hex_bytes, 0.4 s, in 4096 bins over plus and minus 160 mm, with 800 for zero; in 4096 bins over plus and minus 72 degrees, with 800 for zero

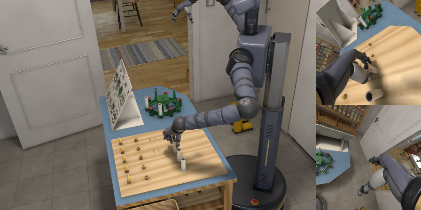R 104 680 2013, 0 100 0, -93 0 36, 96, tips 15 -12 123, 21 106 124, 4 106 125, -13 107 122, -28 104 102. L 4 1097 1338, 0 100 0, 42 0 -91, 30, tips 15 -25 124, 24 -69 125, 6 -69 125, -10 -40 66, -21 -39 60. Base. Camera 1161, -4 54 84, 100 8 0

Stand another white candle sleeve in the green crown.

8008008008008008000008008008008008008008008008008008008008008008008037F381C800800800C428027E17FA7F98278007FF82C7F98017FD7FC800800800800800800
